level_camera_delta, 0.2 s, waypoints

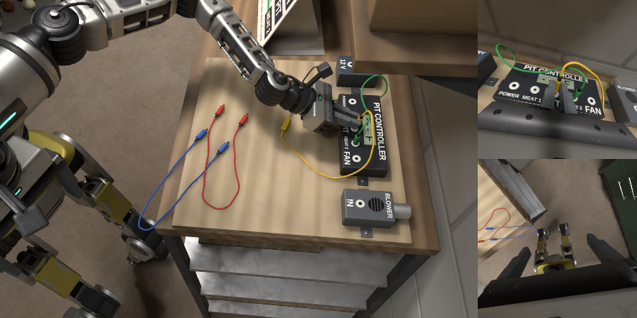R -274 474 216, 0 100 0, -45 0 -89, 110. L 229 729 581, 89 45 -9, -10 -1 -100, 10. Base. Camera 1667, -4 83 55, 100 4 0

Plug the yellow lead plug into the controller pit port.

R500500500 L499504500500500500490 B500500500
